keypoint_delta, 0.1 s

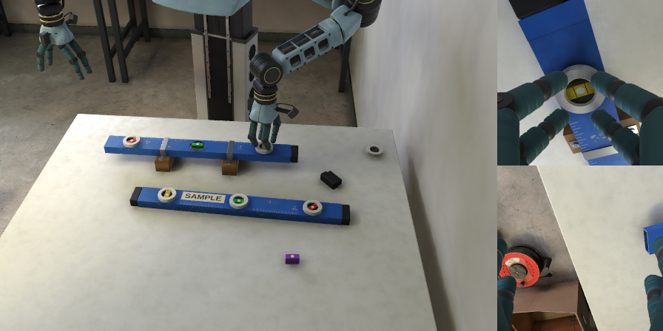R -516 692 1275, 0 100 0, 93 0 -36, 112, tips 19 -66 131, 19 66 131, -19 66 131, -19 -66 131. L 42 840 1132, 0 100 0, -42 0 -91, 17, tips 19 16 131, 19 -18 131, -19 -17 131, -19 18 131. Base. Camera 929, 0 63 77, 100 0 0

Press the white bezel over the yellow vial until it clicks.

R500500500 L500502500504499509495499490t500497499i500505499m500505499r500495499 B500500500
